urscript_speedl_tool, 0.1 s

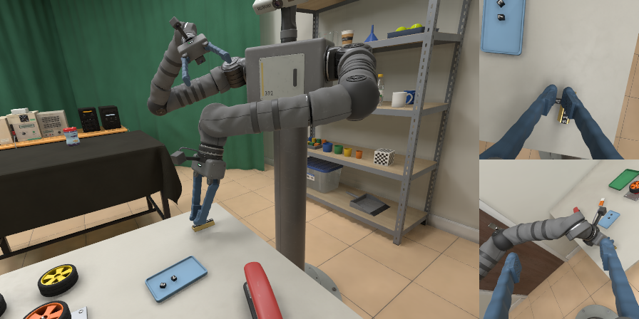R -95 -40 777, 35 51 -79, -90 41 -13, 124. L -128 333 566, -26 95 -19, -58 0 81, 8. Camera 1178, -2 30 95, 100 6 0

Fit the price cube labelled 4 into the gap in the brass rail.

speedl(in_tool([0.000, 0.000, 0.000, 0.00, 0.00, 0.00]), a=5) # right
rq_move(0) # right
speedl(in_tool([-0.034, 0.033, 0.045, 0.00, 0.00, 0.00]), a=5) # left
rq_move(242) # left
